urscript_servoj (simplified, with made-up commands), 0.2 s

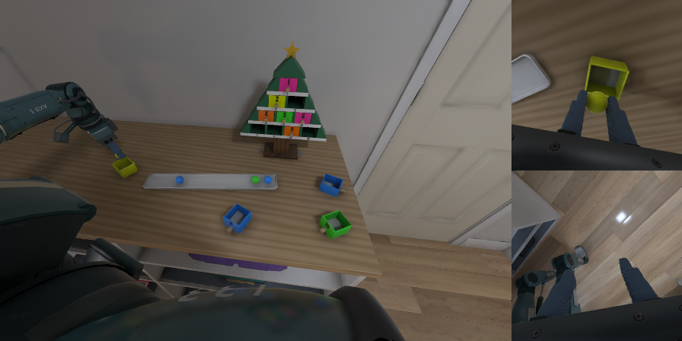R joints 19 125 -41 134 105 -56 36, 248 -420 118, -1 0 -100, -26 -97 1, 60. L joints 87 88 -94 61 -80 78 -42, 362 687 88, 14 -4 -99, 23 97 -1, 27. Torso joints 404. Base. Head 26 43. Camera 104 36 487, 66 32 -68, 44 -90 0
right: servoj([0.3353, 2.1814, -0.7223, 2.3359, 1.8249, -0.9777, 0.6261])
right: rq_move(116)
left: servoj([1.5185, 1.5428, -1.6447, 1.0566, -1.4028, 1.3569, -0.7409])
left: rq_move(194)
set_torso([0.404])
set_base([0.000, 0.000, 0.0000])
set_head([0.4524, 0.7503])

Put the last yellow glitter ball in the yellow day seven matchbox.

left: servoj([1.5032, 1.5328, -1.6494, 1.0124, -1.3985, 1.3400, -0.7244])
left: rq_move(201)
